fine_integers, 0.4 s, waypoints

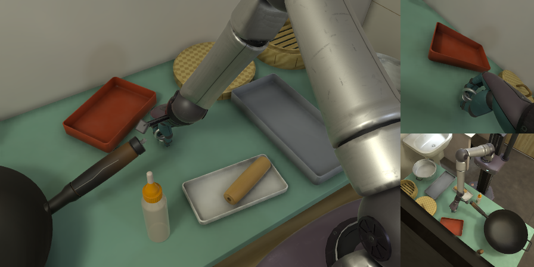R 629 39 870, 0 1 -100, 100 0 0, 13, tips 14 32 124, 23 61 125, 6 58 125, -10 43 56, -22 42 51. Base. Camera 13 307 1620, 57 -36 -74, -52 -85 1
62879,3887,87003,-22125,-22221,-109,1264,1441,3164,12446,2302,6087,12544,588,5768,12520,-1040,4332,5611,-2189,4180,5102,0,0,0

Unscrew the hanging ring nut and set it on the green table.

62860,3882,87023,-22024,-22314,-91,2321,1424,2543,12453,2238,6687,12543,589,6521,12546,-1016,4321,5592,-2120,4099,5155,-3,0,0
